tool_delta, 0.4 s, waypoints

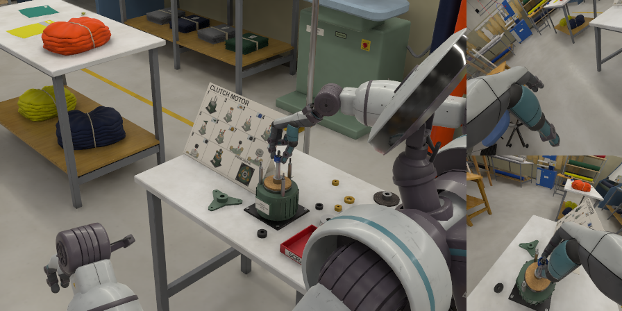R 144 947 1666, -24 94 -24, -69 2 73, 11, tips 23 35 154, 23 77 155, 9 55 81. L -349 922 982, 0 100 0, 69 0 -73, 119, tips 21 13 152, 30 -130 154, 6 -130 154. Base. Camera 1924, 0 49 87, 100 0 0

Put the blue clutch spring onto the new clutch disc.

R483501549500500500489t501507499i501494499m500500500 L500500500 B500500500
